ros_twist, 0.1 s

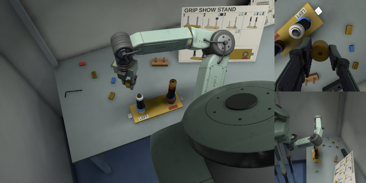R 543 159 1041, 1 0 -100, 62 78 1, 30. Base. Camera 34 236 1893, 47 -10 -88, -32 -95 -6

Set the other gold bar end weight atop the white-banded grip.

twist: {linear: {x: -0.079, y: 0.030, z: 0.037}, angular: {x: 0.02, y: -0.02, z: 0.34}}
gripper: {position: 0.001}
cmd_vel: {linear: {x: 0.000, y: 0.000}, angular: {z: 0.00}}
